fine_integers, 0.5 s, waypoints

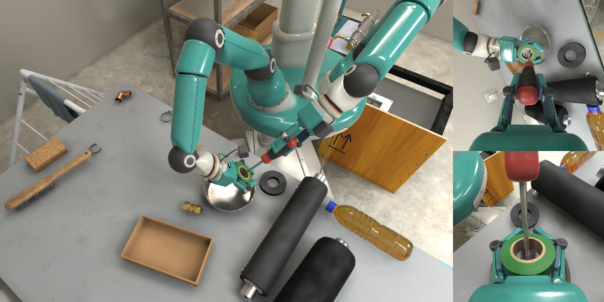R 438 -294 70, 0 77 -64, 100 1 2, 49. L 433 -227 201, 14 -68 -72, -9 72 -69, 28. Camera 846 -436 814, -57 9 -82, 16 99 0
43768,-29377,6992,-16842,-17158,-8083,4861,43299,-22718,20108,-2007,28209,-11247,2848

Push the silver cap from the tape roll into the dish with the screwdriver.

43452,-29036,7280,-15852,-18169,-7538,3302,44554,-21790,20244,-1701,28939,-12073,39
